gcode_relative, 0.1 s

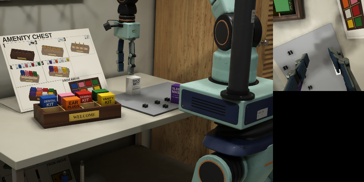R 577 -51 1000, 1 1 -100, 100 -8 1, 56. Base. Camera -745 1118 1389, 71 -66 -26, -68 -74 2

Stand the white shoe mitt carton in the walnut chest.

G91 G1 X10.1 Y-18.6 Z-0.2 A0.2 B0.1 C1.2 S55.6
